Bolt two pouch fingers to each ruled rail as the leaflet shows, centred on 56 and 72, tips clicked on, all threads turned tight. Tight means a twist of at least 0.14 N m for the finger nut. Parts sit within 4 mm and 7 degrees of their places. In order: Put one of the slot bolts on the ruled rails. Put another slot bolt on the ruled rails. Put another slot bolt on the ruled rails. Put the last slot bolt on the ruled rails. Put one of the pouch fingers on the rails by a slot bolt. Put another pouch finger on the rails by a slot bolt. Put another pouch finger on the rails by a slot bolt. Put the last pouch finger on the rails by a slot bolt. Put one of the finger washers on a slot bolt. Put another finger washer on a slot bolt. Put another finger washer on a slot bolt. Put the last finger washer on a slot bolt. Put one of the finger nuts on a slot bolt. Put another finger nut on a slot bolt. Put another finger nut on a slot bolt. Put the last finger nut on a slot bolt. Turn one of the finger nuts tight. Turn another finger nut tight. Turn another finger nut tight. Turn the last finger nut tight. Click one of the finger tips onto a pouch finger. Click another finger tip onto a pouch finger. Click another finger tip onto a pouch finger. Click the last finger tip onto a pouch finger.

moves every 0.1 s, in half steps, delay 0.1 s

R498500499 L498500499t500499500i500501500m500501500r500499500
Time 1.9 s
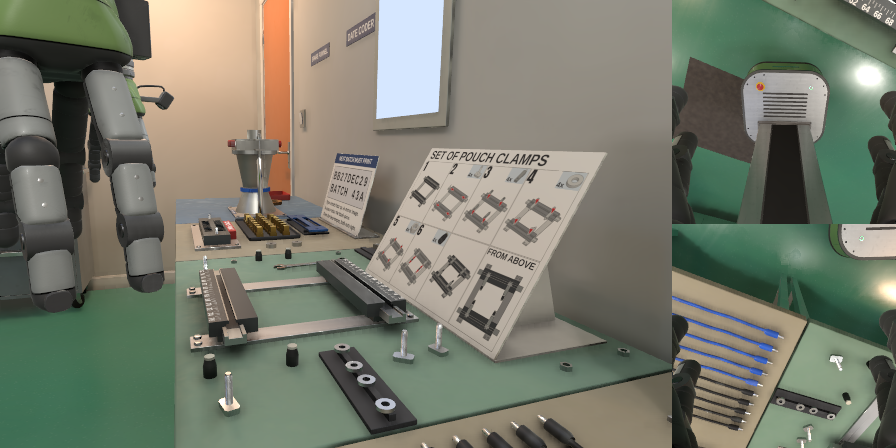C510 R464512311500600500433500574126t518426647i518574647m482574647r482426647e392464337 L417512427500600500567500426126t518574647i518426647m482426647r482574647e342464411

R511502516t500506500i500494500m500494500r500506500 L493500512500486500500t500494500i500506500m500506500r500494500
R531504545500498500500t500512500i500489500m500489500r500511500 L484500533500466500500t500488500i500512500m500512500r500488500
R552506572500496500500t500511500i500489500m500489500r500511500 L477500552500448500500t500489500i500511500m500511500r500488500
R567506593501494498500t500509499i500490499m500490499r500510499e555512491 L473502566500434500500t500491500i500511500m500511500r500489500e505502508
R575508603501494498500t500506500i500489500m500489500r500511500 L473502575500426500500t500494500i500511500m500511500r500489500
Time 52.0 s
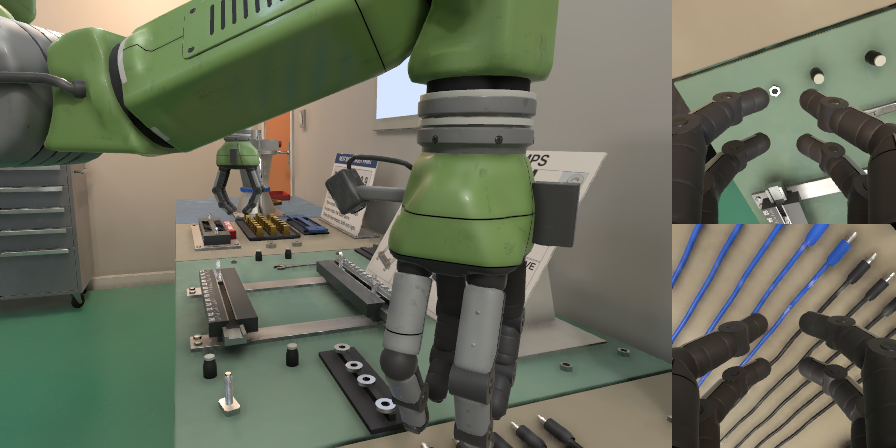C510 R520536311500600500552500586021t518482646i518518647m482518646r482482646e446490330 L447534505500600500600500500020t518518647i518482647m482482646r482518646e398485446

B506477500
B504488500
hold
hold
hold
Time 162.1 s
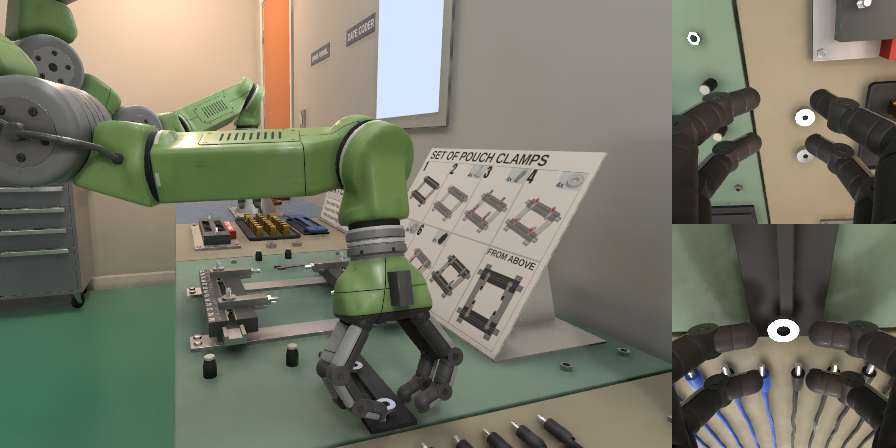C510 R516561348510595471594500533030t518477630i518523631m482522631r482477631e433496358 L448534529500600500475500597033t518525647i518476647m482476646r482525647e401493471

Ri500495500m500495500r500505500
Rt500503500i500495500m500495500r500505500
Rt500502500i500495500m500495500r500505500
Rt500503500i500495500m500495500r500505500
Rt500503500i500495500m500495500r500505500
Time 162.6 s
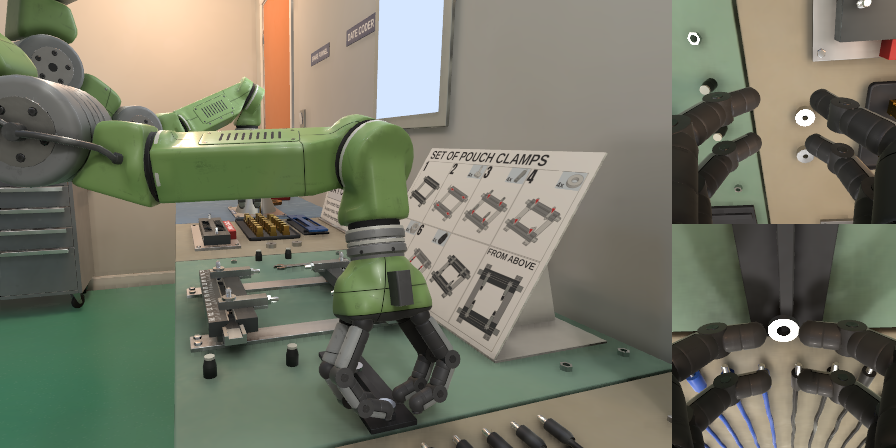C510 R516561348510595471594500533018t518482630i518516631m482516631r482484631e433496358 L448534529500600500475500597033t518525647i518476647m482476646r482525647e401493471

Rt500504500i500495500m500494500r500505500
Rt500499500i500499500m500494500r500505500
Rm500494500r500505500
Ri500500499m500495500r500505500
Rt500502499i500498498m500499499r500501499
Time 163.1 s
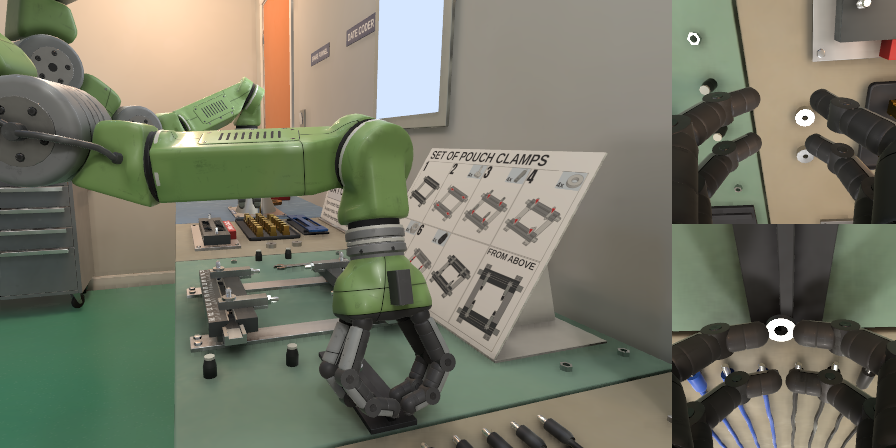C510 R516561348510595471594500533014t518484631i518514632m482508631r482490631e433496358 L447534529500600500475500597033t518525647i518476647m482476646r482525647e401493471

Rt500505498i500494497m500496497r500504497
Rt500506498i500493497m500495496r500505496
hold
Ri500492497r500504498
hold
hold
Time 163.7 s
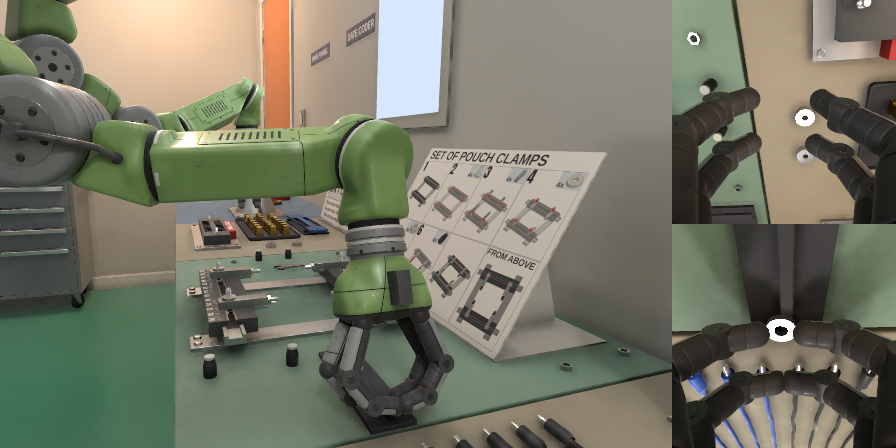C510 R516561348510595471594500533014t518484631i518514631m482505630r482493630e433496358 L447534529500600500475500597033t518525647i518476647m482476646r482525647e401493471

hold
hold
R498496499
R498478499
R500454506
R499436540500492500500e502490507
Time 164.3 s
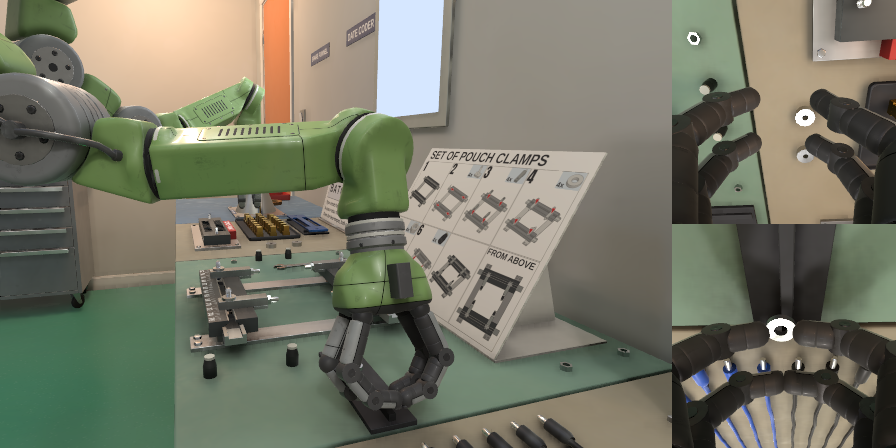C510 R516558348510595471594500533013t518484631i518513632m482505630r482493630e433496358 L448534529500600500475500597033t518525647i518476647m482476646r482525647e401493471

R496432577502482501500
R495446604502476501500
R496466619503474503500
R496486626503472503500
R495494628502472501500
